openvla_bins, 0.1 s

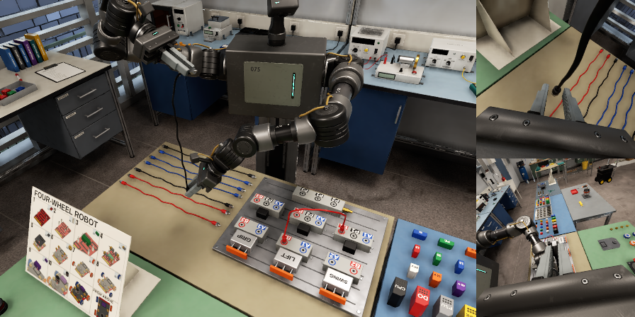R -126 -220 793, 77 63 -4, -49 56 -67, 11. L -162 106 1096, -68 58 46, -1 -62 78, 28. Base. Camera 940, -4 -78 -62

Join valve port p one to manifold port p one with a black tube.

128 128 128 128 128 128 0 128 129 128 129 129 127 55 128 128 128
